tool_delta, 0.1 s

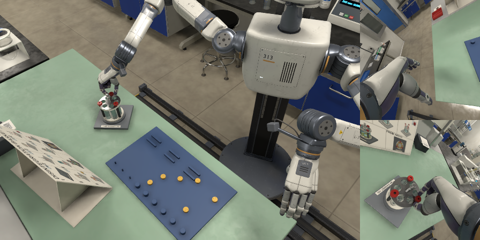R -363 884 988, 0 100 1, -99 0 -14, 11, tips 16 29 124, 16 65 125, 7 44 69, -10 41 63, -22 41 56. L 265 778 407, 0 100 0, 36 0 93, 96, tips 15 12 123, 21 -106 124, 4 -106 125, -13 -107 122, -28 -104 102. Base. Camera 1008, -4 74 67, 100 6 0

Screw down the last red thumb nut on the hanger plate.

R500500500500500500496t487504500i512497500m500500499r500500500l500500500 L500500500 B500500500
